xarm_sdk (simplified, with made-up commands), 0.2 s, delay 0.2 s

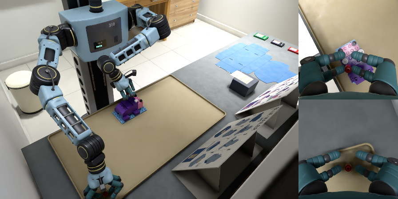R 703 -386 26, 48 -12 -87, -26 -96 -1, 29, tips 19 -22 109, 19 23 109, -19 23 109, -19 -23 109. L 377 -29 106, 25 43 -87, 86 -50 0, 10, tips 19 13 109, 19 -13 109, -19 -14 109, -19 14 109. Base. Camera 987 -468 805, -53 48 -70, 64 77 4
right.set_servo_cartesian([703.2, -386.4, 25.8, -179.3, -29.7, -15.7])
right.set_gripper_position(219)
right.move_thumb(18.6, -22.5, 108.9)
right.move_index(18.6, 22.5, 109.3)
right.move_middle(-18.6, 22.9, 109.2)
right.move_ring(-18.6, -22.9, 109.0)
left.set_servo_cartesian([376.8, -28.6, 106.0, -179.7, -30.0, 59.6])
left.set_gripper_position(80)
left.move_thumb(18.6, 13.3, 108.9)
left.move_index(18.6, -13.3, 108.9)
left.move_middle(-18.6, -13.5, 109.5)
left.move_ring(-18.6, 13.5, 109.3)
base.move(0.0, 0.0, 0.0)

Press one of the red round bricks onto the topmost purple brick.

right.set_servo_cartesian([703.6, -386.0, 19.1, -179.2, -29.8, -15.7])
right.move_index(18.6, 22.6, 109.2)
right.move_middle(-18.6, 22.9, 109.1)
right.move_ring(-18.6, -22.6, 108.9)
left.set_servo_cartesian([377.0, -27.9, 102.2, -179.8, -30.0, 59.6])
left.set_gripper_position(77)
left.move_thumb(18.6, 13.0, 109.3)
left.move_index(18.6, -13.2, 109.3)
left.move_middle(-18.6, -8.5, 105.5)
left.move_ring(-18.6, 7.8, 106.3)
base.move(0.1, 0.0, 0.0)
